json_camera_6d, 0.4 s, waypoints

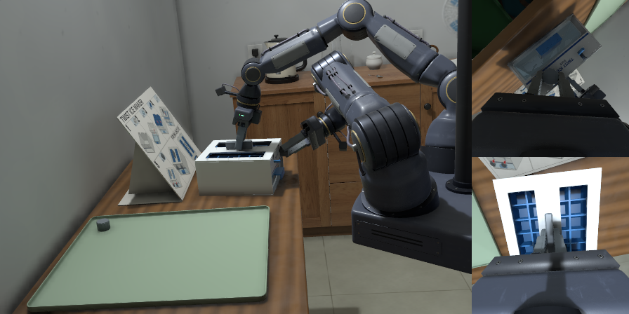R 11 -38 1674, -17 91 37, 23 -32 92, 13. L 153 -21 1696, -85 53 -3, -24 -43 -87, 31. Base. Camera 612, -10 -94 -31
{"right": {"position": [0.011, -0.038, 1.674], "rotation": [-0.957, -0.246, 0.156, 0.232, -0.325, 0.917], "gripper": 0.013}, "left": {"position": [0.153, -0.021, 1.696], "rotation": [0.474, 0.730, -0.493, -0.238, -0.433, -0.869], "gripper": 0.031}, "base": [0.000, 0.000, 0.000]}

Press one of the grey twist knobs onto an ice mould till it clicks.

{"right": {"position": [0.012, -0.038, 1.675], "rotation": [-0.961, -0.228, 0.159, 0.229, -0.325, 0.918], "gripper": 0.000}, "left": {"position": [0.156, -0.022, 1.696], "rotation": [0.476, 0.728, -0.493, -0.237, -0.434, -0.869], "gripper": 0.053}, "base": [0.000, 0.000, 0.000]}
